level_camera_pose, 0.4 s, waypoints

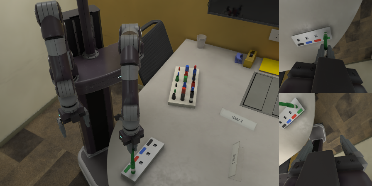R -283 867 775, 0 100 0, -84 0 -54, 94. L -47 971 747, -1 100 0, -86 -1 -51, 12. Base. Camera 1184, -1 65 76, 100 1 0
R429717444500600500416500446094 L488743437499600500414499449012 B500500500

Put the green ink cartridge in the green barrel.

L488748437499600500414499449000
